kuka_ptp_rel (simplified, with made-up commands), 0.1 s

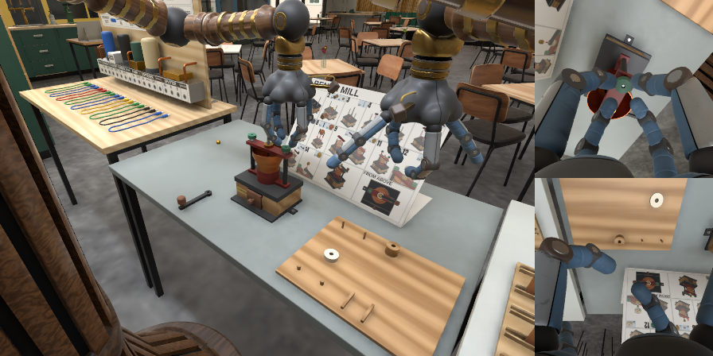R joints 80 76 -98 129 74 -93 5, 499 -370 1048, 0 0 -100, 71 71 0, 36, tips 0 -27 163, 146 0 158, 0 28 163, -146 0 158. L joints 22 68 -92 113 69 -97 160, 520 -56 1017, 0 0 -100, -34 -94 0, 34, tips 0 27 179, 27 0 179, 0 -27 179, -27 0 178. Torso joints 459. Base. Camera -72 -517 1343, 64 57 -52, 67 -74 0

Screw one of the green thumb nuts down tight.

R: GRIP(36.2)
R: SET_thumb({thumb_x 0.0, thumb_y -1.3, thumb_z 0.8})
R: SET_middle({middle_x 0.0, middle_y 1.1, middle_z 0.0})
L: PTP_REL {A1 0.07, A2 -0.21, A3 -0.23, A4 -0.06, A5 -0.28, A6 0.14, A7 -0.07}
L: SET_thumb({thumb_x 0.0, thumb_y -1.0, thumb_z 0.0})
L: SET_middle({middle_x 0.0, middle_y 1.1, middle_z 0.0})
